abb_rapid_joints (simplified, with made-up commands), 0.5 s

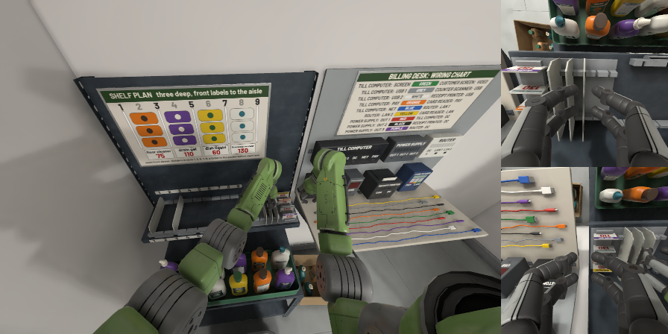R joints 14 -11 85 45 131 132 28, 554 -316 1112, 23 -6 -97, 1 100 -6, 20, tips 18 -18 146, 18 18 147, -18 18 147, -18 -18 147. L joints -33 49 10 40 139 117 84, 603 -134 1016, 8 0 -100, 0 100 0, 19, tips 19 18 146, 18 -17 146, -18 -18 146, -18 18 146. Torso joints 832. Base. Camera 119 -11 1688, 75 -8 -65, -11 -99 0
T_ROB_R: MoveAbsJ [13.9,-10.8,84.7,45.0,131.4,132.4,27.5], v10, fine, tool0;
T_ROB_R: g_MoveTo 20.0;
T_ROB_R: Set_thumb [18.4,-17.8,146.3];
T_ROB_R: Set_index [18.4,18.1,146.6];
T_ROB_R: Set_middle [-18.4,18.1,146.6];
T_ROB_R: Set_ring [-18.4,-18.1,146.6];
T_ROB_L: MoveAbsJ [-33.4,49.4,10.2,39.5,138.5,116.6,83.9], v10, fine, tool0;
T_ROB_L: g_MoveTo 19.1;
T_ROB_L: Set_thumb [18.7,17.8,146.3];
T_ROB_L: Set_index [18.4,-17.3,146.2];
T_ROB_L: Set_middle [-18.4,-17.7,146.3];
T_ROB_L: Set_ring [-18.4,17.7,146.3];
Set_torso [832.5];
Set_base [0.0,0.0,0.0];

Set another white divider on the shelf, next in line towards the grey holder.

T_ROB_R: g_MoveTo 20.3;
T_ROB_R: Set_thumb [18.4,-17.9,146.2];
T_ROB_R: Set_index [18.4,18.5,146.7];
T_ROB_R: Set_middle [-18.4,18.5,146.7];
T_ROB_R: Set_ring [-18.4,-18.5,146.7];
T_ROB_L: MoveAbsJ [-33.3,49.6,7.8,39.1,140.6,112.4,86.7], v40, fine, tool0;
T_ROB_L: g_MoveTo 8.8;
T_ROB_L: Set_thumb [18.7,11.9,146.3];
T_ROB_L: Set_index [18.4,-11.8,146.2];
T_ROB_L: Set_middle [-18.4,-12.1,146.4];
T_ROB_L: Set_ring [-18.4,11.7,146.4];
Set_base [0.1,0.1,0.0];
